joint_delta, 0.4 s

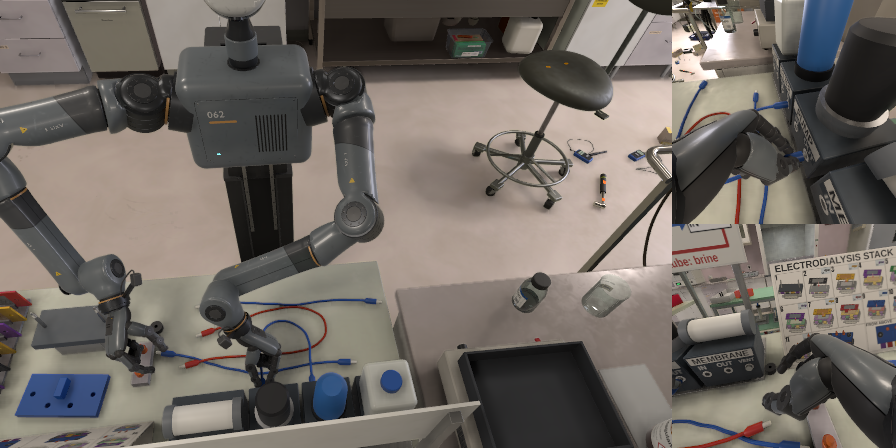R joints 67 87 -124 108 -62 -29 -148, 489 -260 953, 28 62 -73, 90 -43 -1, 19, tips 26 20 124, 26 72 125, 6 40 65, -13 38 59. L joints 68 15 -99 84 45 -92 -157, 553 -23 911, 54 -17 -82, 6 -97 24, 0, tips 26 -39 123, 25 -62 127, 6 -40 65, -13 -38 59. Torso joints 793. Base. Camera 918 36 1937, -61 14 -78, 15 99 6

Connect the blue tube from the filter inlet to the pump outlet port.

R500500500500500500500499t500500500i500500500m500500500r500500500 L500500500500500500500519t501520499i501493500m500500500r500500501 B500500500
